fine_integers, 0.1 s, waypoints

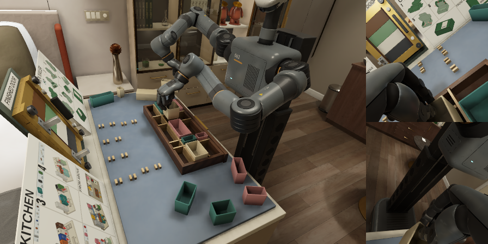R 313 -273 140, -1 1 -100, -80 59 2, 0, tips 17 40 123, 24 55 124, 6 54 124, -14 42 57. L 476 -80 129, 1 0 -100, -100 1 -1, 0, tips 17 -39 123, 24 -53 125, 6 -54 124, -14 -43 57. Base. Camera 826 704 632, -41 -72 -56, -89 45 7
31335,-27299,13980,14115,-27963,-222,0,1656,3978,12327,2421,5498,12429,560,5355,12450,-1350,4236,5710,47635,-8040,12863,-21966,22291,-116,0,1685,-3901,12343,2402,-5323,12490,560,-5356,12403,-1354,-4269,5655,0,0,0

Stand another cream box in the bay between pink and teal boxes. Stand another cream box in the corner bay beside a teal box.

31342,-27273,13989,13994,-28043,-290,0,1832,5398,11826,2323,4724,12138,560,4770,12142,-1329,4159,5760,47602,-7966,11249,-21967,22304,-113,0,1882,-5422,11719,2303,-4337,12102,560,-4701,12094,-1344,-4273,5647,-1,0,6
